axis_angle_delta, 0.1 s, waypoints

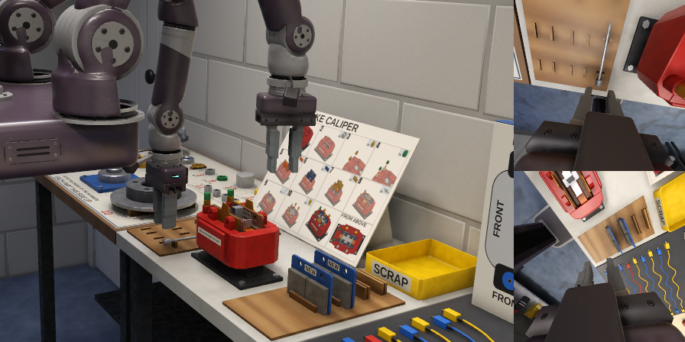R 393 -189 256, -1 0 -100, 94 -34 -1, 28. L 326 135 66, 0 0 -100, 0 -100 0, 28. Base. Camera -314 -1185 557, 53 81 -25, 84 -54 4

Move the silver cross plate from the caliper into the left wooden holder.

right position: 0.0 -0.1 0.0; rotation: -0.03 -0.16 -0.99 0.5
left position: 1.3 -2.1 6.5; rotation: 0.75 0.45 -0.49 0.2
base: 0.0 0.0 0.0
